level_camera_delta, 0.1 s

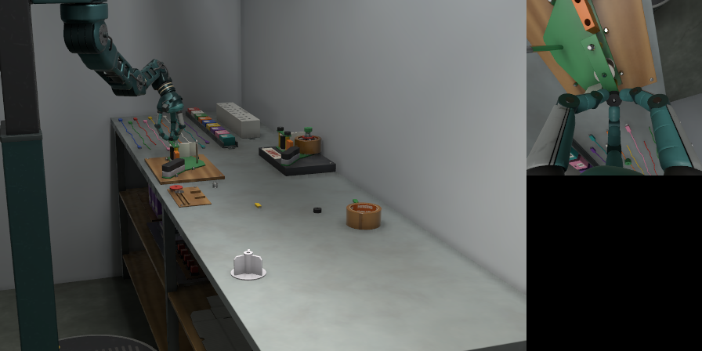R -333 628 2755, 0 100 0, -83 0 56, 19, tips 0 -18 152, 16 9 152, -16 9 152. Base. Camera 1526, 0 27 96, 100 0 0

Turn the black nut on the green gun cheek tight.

R500501501500532500485t500507497i491495496m510494495 B500500500
